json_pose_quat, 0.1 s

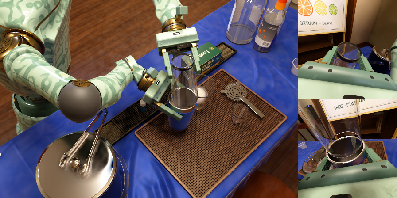R 630 -282 135, 87 -41 -28, -42 -91 0, 88. L 612 -284 294, 20 -96 -19, -98 -18 -12, 63. Camera 544 -777 840, -3 59 -81, 100 6 0
{"right": {"position": [0.630, -0.282, 0.135], "rotation": [0.129, 0.779, -0.174, 0.588], "gripper": 0.088}, "left": {"position": [0.612, -0.284, 0.294], "rotation": [0.371, 0.566, -0.523, 0.518], "gripper": 0.063}}

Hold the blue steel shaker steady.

{"right": {"position": [0.629, -0.282, 0.136], "gripper": 0.078}, "left": {"position": [0.609, -0.283, 0.288], "rotation": [0.370, 0.563, -0.524, 0.520], "gripper": 0.053}}
